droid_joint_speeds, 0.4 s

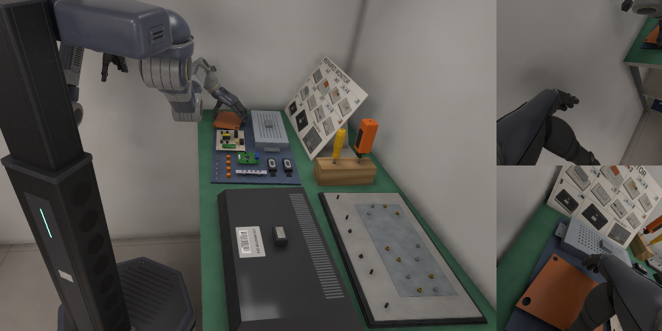R joints -20 50 -3 40 -37 -95 97, 615 -142 32, 4 -4 -100, 22 -97 5, 96, tips 15 -20 118, 21 114 119, 4 114 121, -13 115 117, -28 112 97. L joints 30 25 -17 127 16 -114 -1, 418 254 202, 0 0 -100, -100 0 0, 96, tips 15 12 123, 21 -106 124, 4 -106 125, -13 -107 122, -28 -104 102. Torso joints 617. Base. Camera -564 -653 689, 77 27 -57, 37 -93 7

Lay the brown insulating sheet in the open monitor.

[-0.01, -0.08, -0.03, 0.04, 0.01, 0.09, -0.06, 0.00, 0.000, 0.000, 0.000, 0.000, 0.000, 0.000, 0.000, 0.000, 0.000, 0.000, 0.000, 0.000, 0.000, 0.000, 0.000, 0.00, 0.00, 0.00, 0.00, 0.00, 0.00, 0.00, 0.00, 0.000, 0.000, 0.000, 0.000, 0.000, 0.000, 0.000, 0.000, 0.000, 0.000, 0.000, 0.000, 0.000, 0.000, 0.000, 0.000, 0.000, 0.000, 0.000]
